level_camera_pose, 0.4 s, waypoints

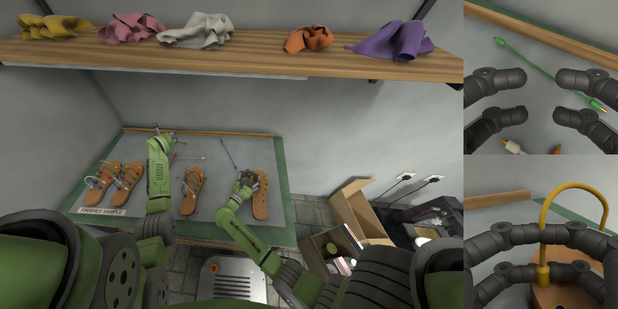R 110 662 406, 55 4 83, 84 -1 -55, 0, tips 19 -5 129, 18 4 128, -18 11 129, -18 -9 127. L -366 606 596, -30 57 76, 93 0 36, 21, tips 19 18 131, 18 -19 130, -18 -18 130, -18 19 130. Base. Camera 727, 0 78 62, 100 0 0
R527666352555504583584499445000t500500500i500500500m500500500r500500500 L408652399470557576593500536021t500500500i500500500m500500500r500500500 B500500500

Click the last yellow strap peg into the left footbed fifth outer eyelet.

R528666352555503584584499445027t499485502i500520502m500510501r500488504 L408652399470557576593500536022
